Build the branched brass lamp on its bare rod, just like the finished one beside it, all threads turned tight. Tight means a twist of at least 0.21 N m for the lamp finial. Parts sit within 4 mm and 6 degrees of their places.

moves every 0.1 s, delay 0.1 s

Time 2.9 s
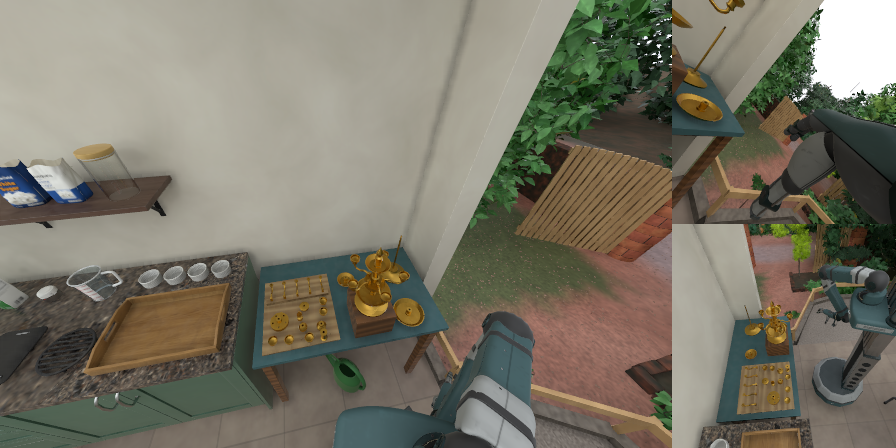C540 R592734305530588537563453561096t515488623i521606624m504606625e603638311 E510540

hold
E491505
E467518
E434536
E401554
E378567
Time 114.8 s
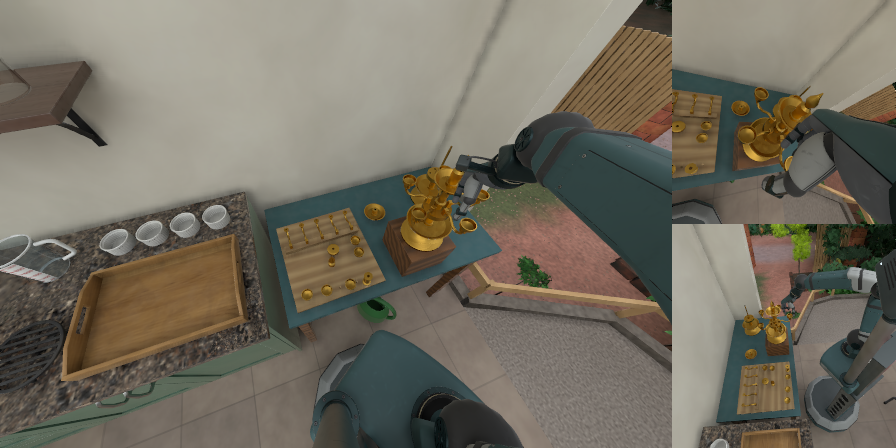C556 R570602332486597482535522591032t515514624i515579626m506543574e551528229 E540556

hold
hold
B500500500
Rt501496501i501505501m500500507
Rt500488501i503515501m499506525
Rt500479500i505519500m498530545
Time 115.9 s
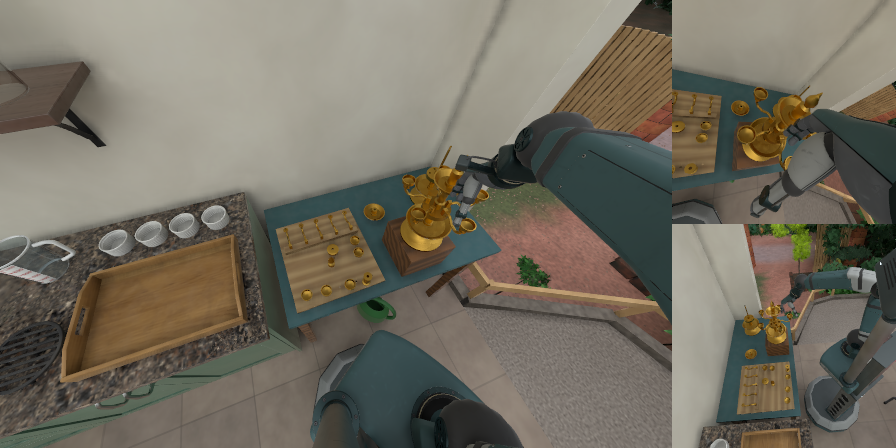C556 R570603332486597482535522591096t515489623i521604624m504598626e551528229 E540556

hold
hold
hold
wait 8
R495502501500498500500t500508502i500494502m500495500
R488505503500496500500t500518502i500483502m500488500
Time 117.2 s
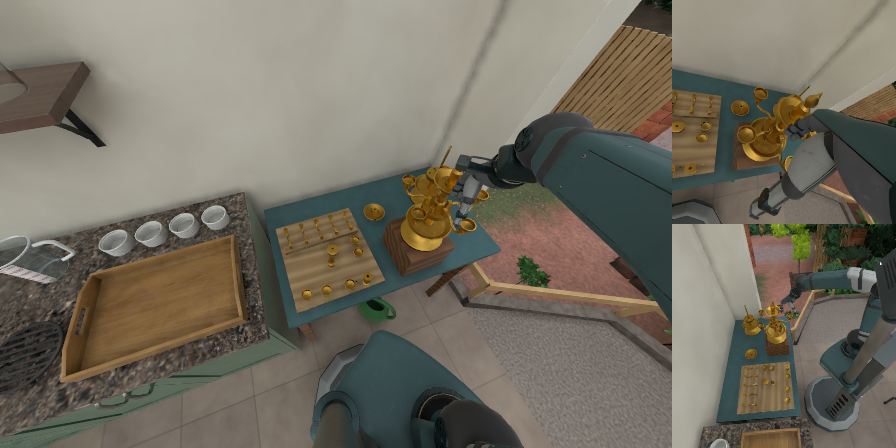C556 R570603332486597482535522591096t515488623i521605624m504606626e551528229 E540556

R478511507501493500500i500485501
R467516511501490500500t500512500i500490500m500489500
R456522514501488500500t499508499i500493499m500489499
R448526516502486500500t499504500i500497500m500489500
R444529516502485500500t500503500i501496500m500495500
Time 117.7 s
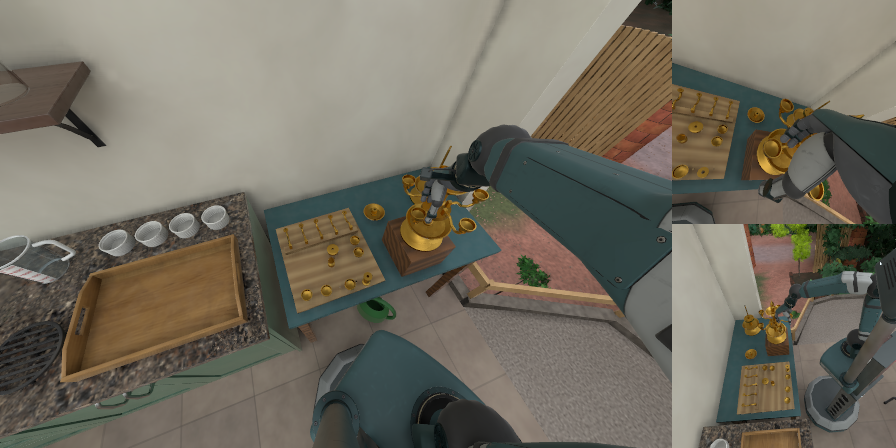C556 R551613338491598481516520597062t515509624i521585625m504586625e551529235 E540556

R443531516502485500500t500502500i500499500m501500500
R444533517501487500500t501508500i500496500m500500499
R445535517501488500500t500502500i500499500m500498500
R445536516501489501500t500498500m500498500
R445537516500490501500
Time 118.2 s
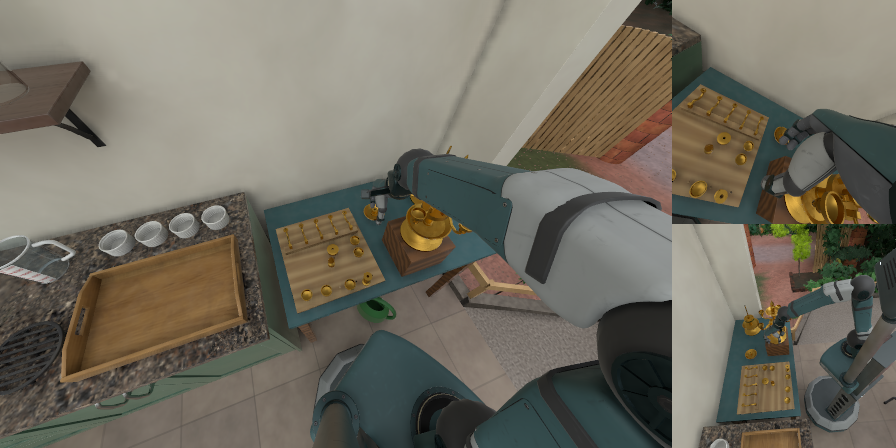C556 R523631347496598481492519598055t515513625i521583626m504584625e546532253 E540556

R446537516500490501500
R447538516500491501500t500499500
R448538515500492501500
R448538515500492501500
R448538515500492500500
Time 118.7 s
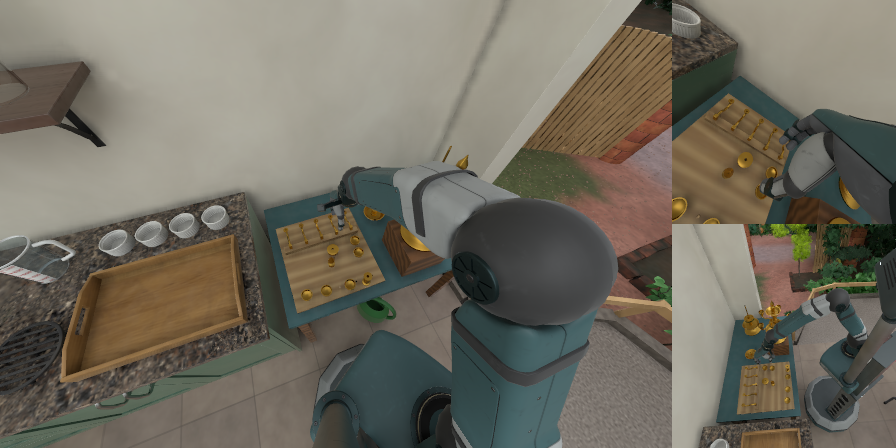C556 R498649356499598479477520595058t515510624i521583626m504584625e536541269 E540556

R448538515500493500500
R448538516500494501500
R449538516500494501500
R450539515500494500500
R450539515500495500500
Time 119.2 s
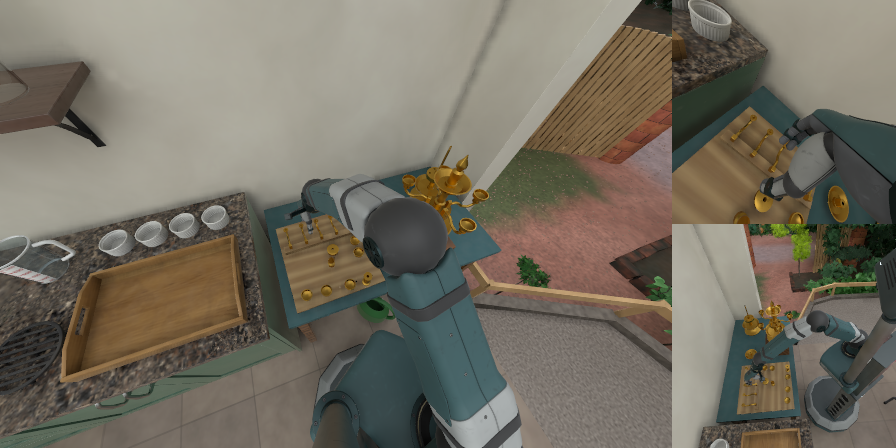C556 R468672365502597478463522590058t515510624i521583626m504584625e517565288 E540556

R452540515500495501500
R456541514500496501500
R466540510500497501500
R478536507
R488527504501499501500
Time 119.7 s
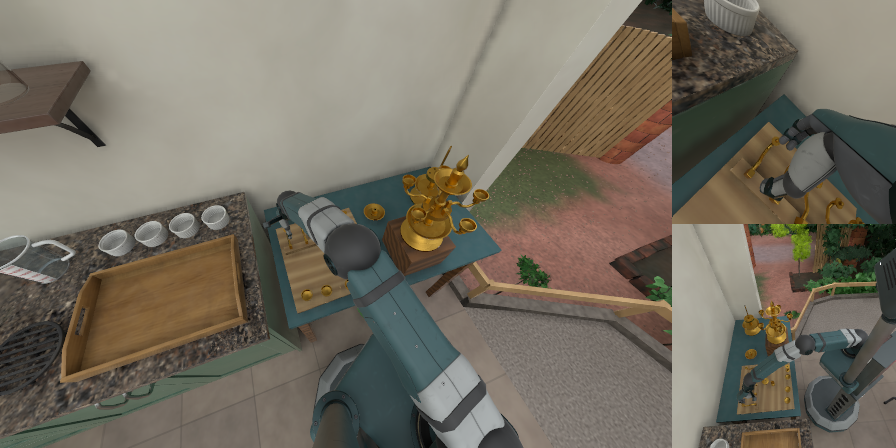C556 R449691371504597476457523588058t515510624i521583626m504584625e506588295 E540556

R496517501
R499508500
hold
hold
hold
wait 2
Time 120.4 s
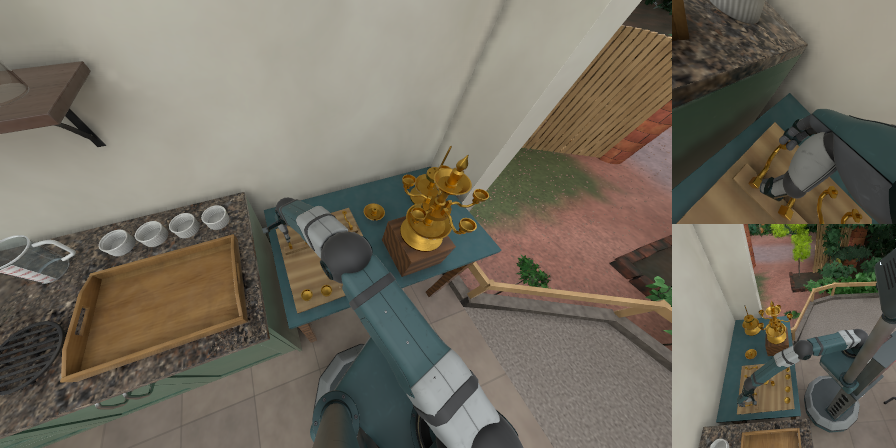C556 R447698372503597477457522587058t515510624i521583626m504584625e504597297 E540556

hold
Rt500494500i500510500m500516500
Ri500518498m500519500
Ri501518497m500519499
Ri501516496m500518497
Ri501511498m500515498
Ri500507498m500511498
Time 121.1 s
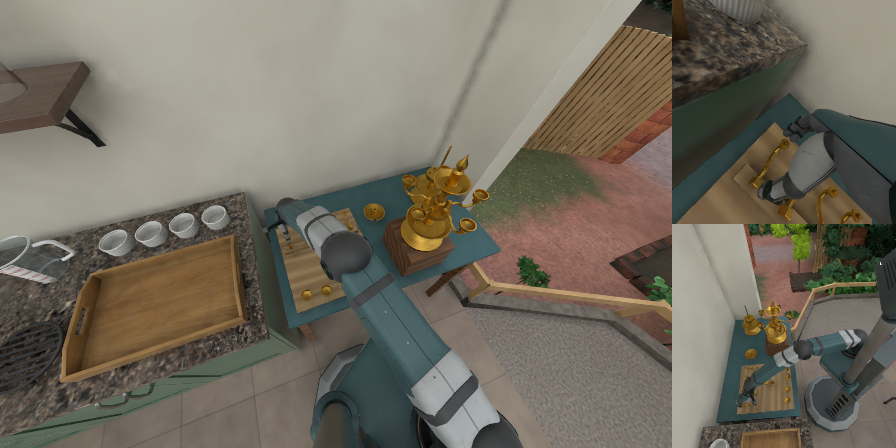C556 R447698372503597477457522587088t515505624i522606622m504610624e504597297 E540556

Ri500506498m500508499
Ri500507498m500506499
Ri500505499
Ri500504499
Ri500502499
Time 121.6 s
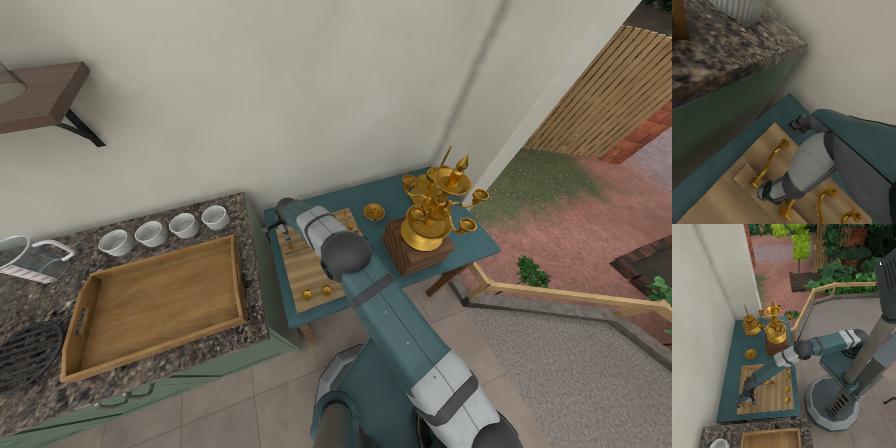C556 R447698372503597477457522587096t515505625i522616620m504621622e504597297 E540556

hold
R500501500
R501504500
R501508500
R501514499
R500519499499500500500
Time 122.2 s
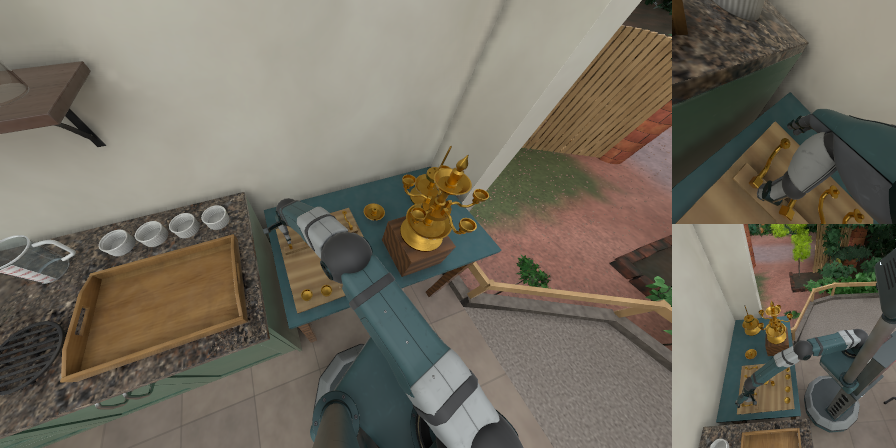C556 R447700372503597477457522587096t515504624i522618619m504621622e504598297 E540556

R500521498
R501521497500500500500
R502516497
R501510498
R501505499
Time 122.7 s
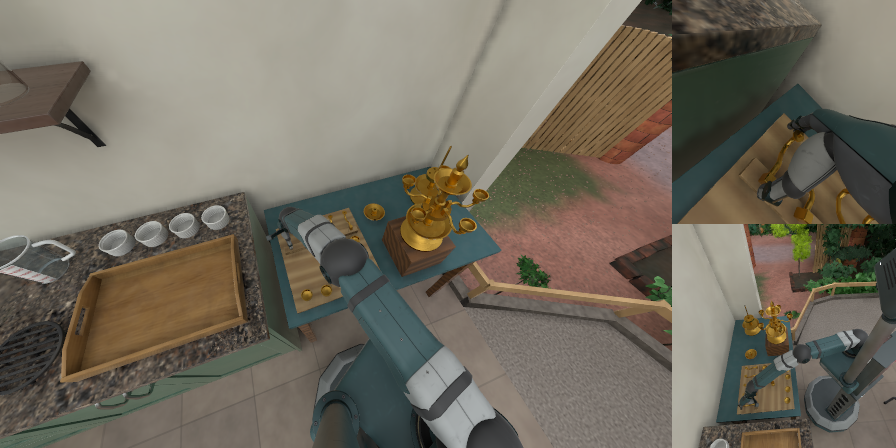C556 R447710371504597477457522587096t515504624i522618619m504621622e503606298 E540556

hold
hold
hold
R500500500t500504500i499476507m500473503
hold
Ri499477504m500485502
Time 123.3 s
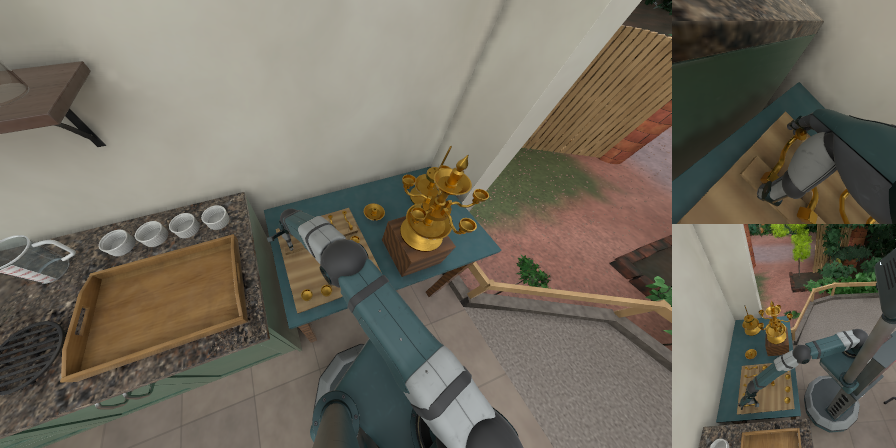C556 R447711371504597477457522587087t515505624i522605624m504609624e503606298 E540556

Rt500499500i500486501m500501501
Ri500488500
Rt500507500i500501500m501492501
Rt500513500i499498501m501488501
Rt500519499i499495500m500486501
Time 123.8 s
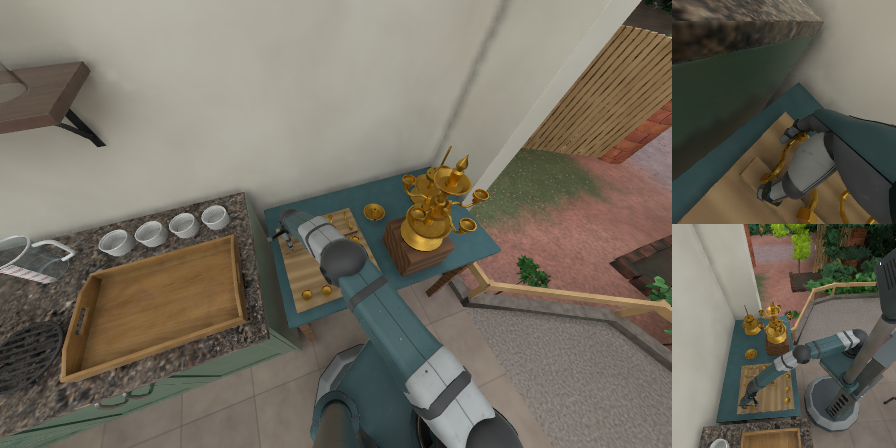C556 R447711371503597477457522587077t515504624i521586626m504607625e503606298 E540556

hold
Rt500519499i500494500m500488502
hold
hold
hold
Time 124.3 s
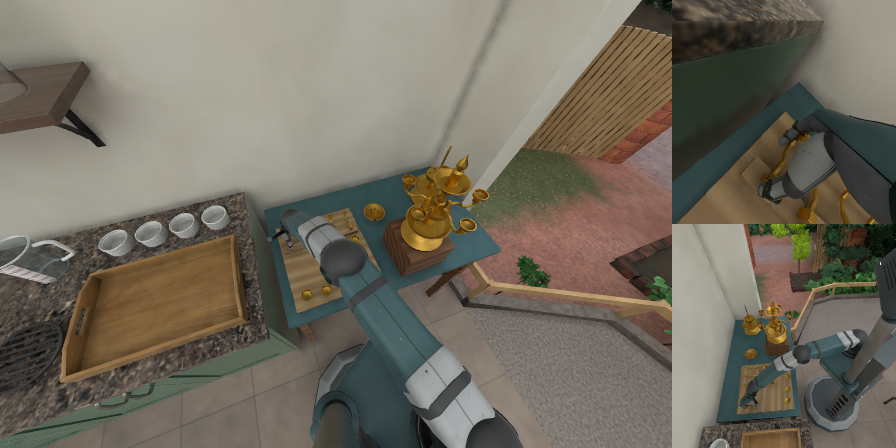C556 R447711371504597477457522587070t516507624i521579626m503605624e503606298 E540556

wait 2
R501500500499501500500
R501499501
R500497501
R500495500
R500493500
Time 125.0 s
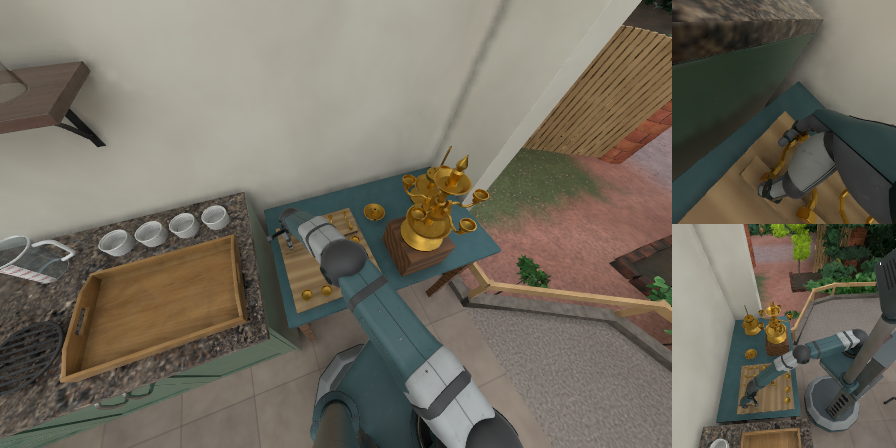C556 R448711371504597476458523587070t516507624i521579626m503605624e503606298 E540556

hold
hold
R500499500t498518499m502487502
hold
hold
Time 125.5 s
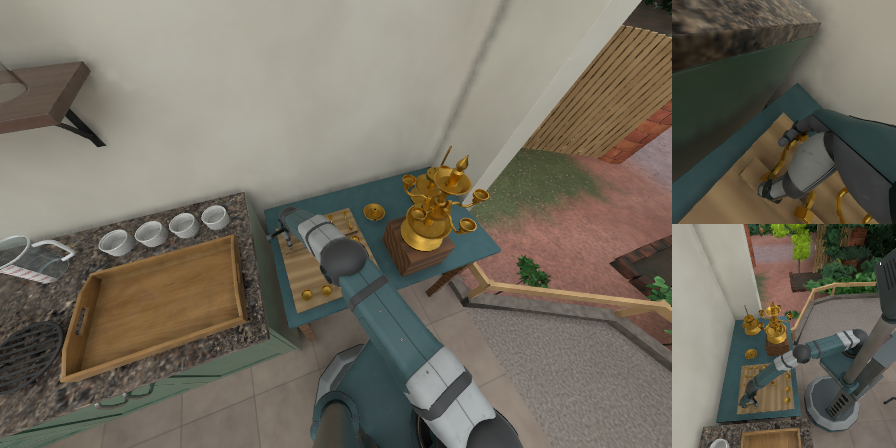C556 R447709371504597476458523588070t516507625i521579626m504605624e503605298 E540556

R501495500
R501489500
R501483500
R501478500500501500500
R503468501
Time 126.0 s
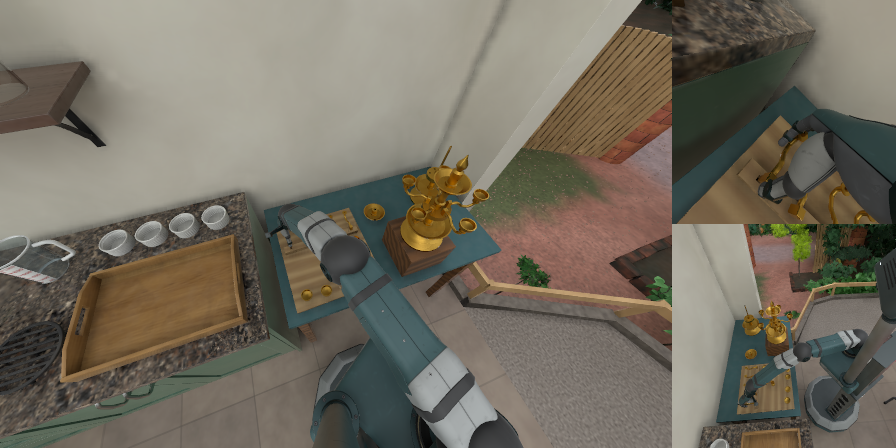C556 R448704371503597476458523588070t515506625i521579626m504605624e504601297 E540556

R507458502
R512449503500501500500
R516444505500502500500
R518442505500503500500
R519442505
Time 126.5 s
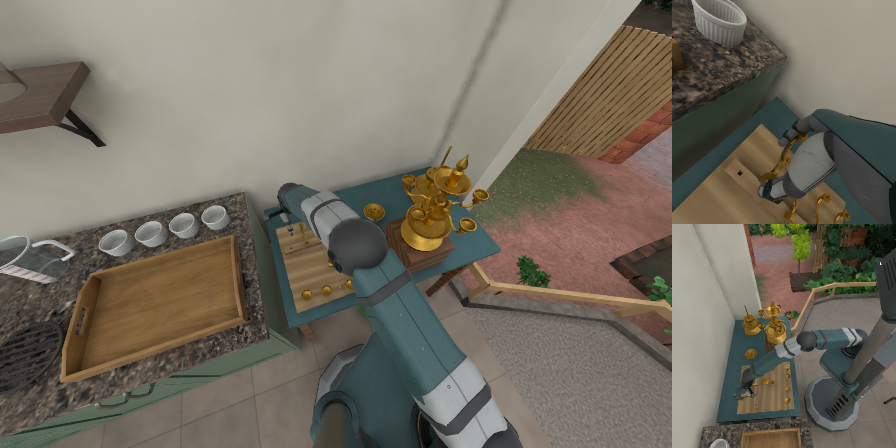C556 R453679373502597477460522589070t515506625i521579626m504605624e508583295 E540556

R520442506500502499500
R520442506500503500500
R520443506500503500500
R520443506500503499500
R520442506500503499500
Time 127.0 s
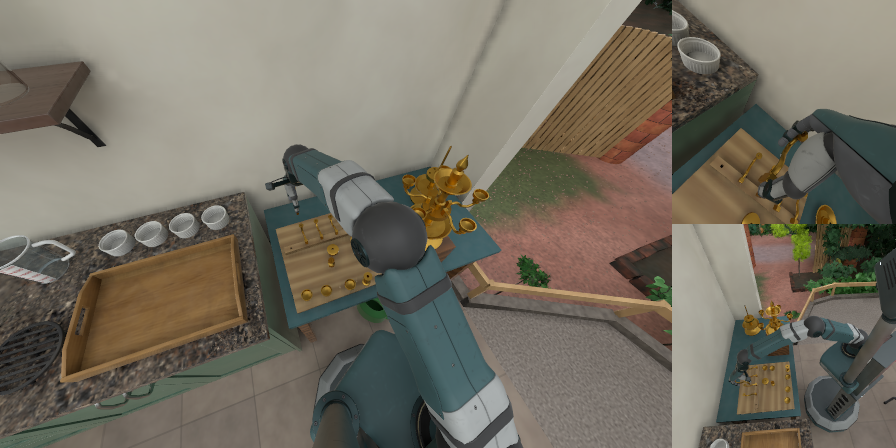C556 R465644376501597477466522591070t515506625i521579626m504605624e518563288 E540556

R521443506500503500500
R520443506500503500500
R519446506500502500500
R516453505500502500500
R514463504500502500500
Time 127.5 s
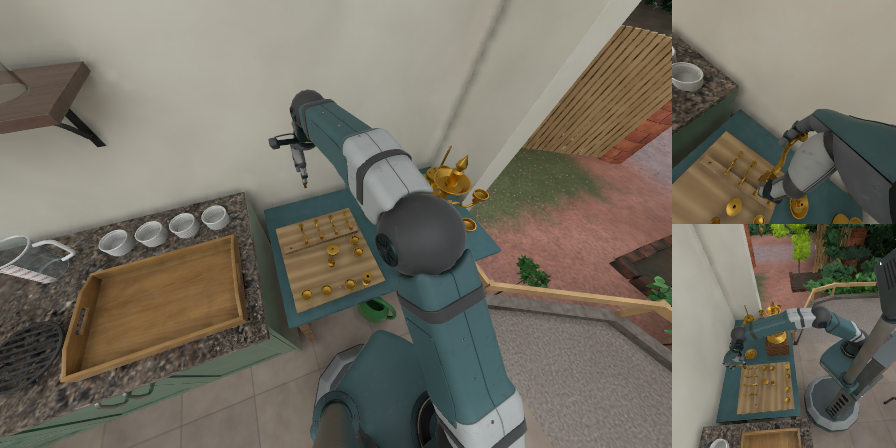C556 R474617379500597478470521593070t515506625i521579626m504605624e523557285 E540556

R510474503t500518499m500487502
R506485501
R502493500
R501498500500500500500
hold
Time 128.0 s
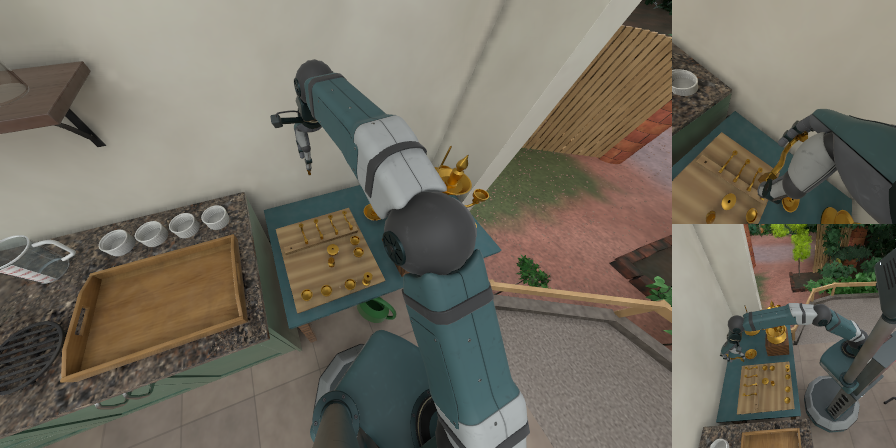C556 R478607380500597478472521593070t516506625i521579626m504605624e525555284 E540556

hold
hold
B502500495
B504500485
B507500474
R502500501 B510500464
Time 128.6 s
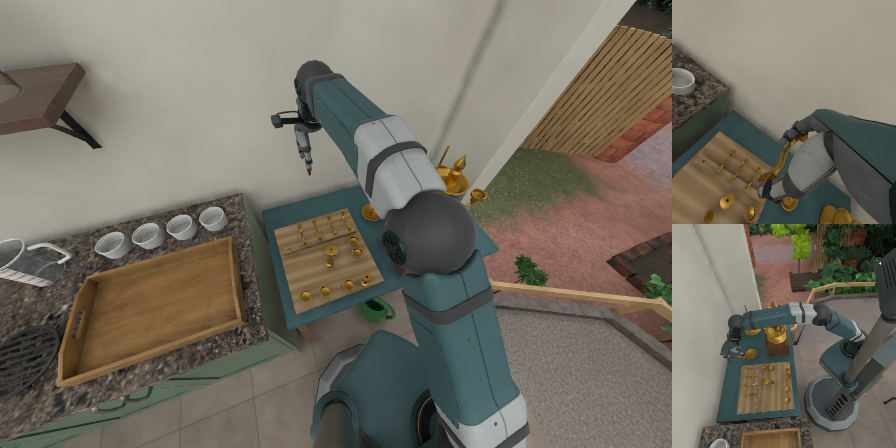C556 R478607380500597478472521593070t516506625i521579626m504605624e527555285 E540556

B513499455
R502499501 B515499446
B518499439
B520499433
B521499428
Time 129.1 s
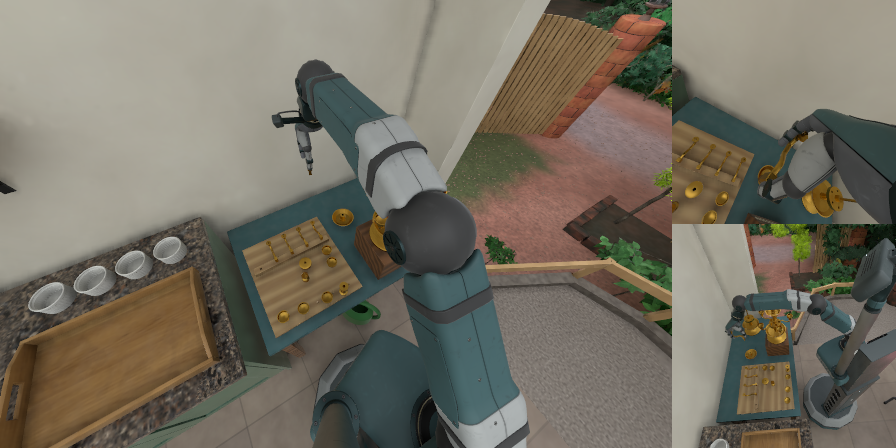C556 R478607380500597478472522593070t516506625i521579626m504605624e529556286 E540556

B521498424
R501499499 B522498422
B523498422
B523498423
B522498424
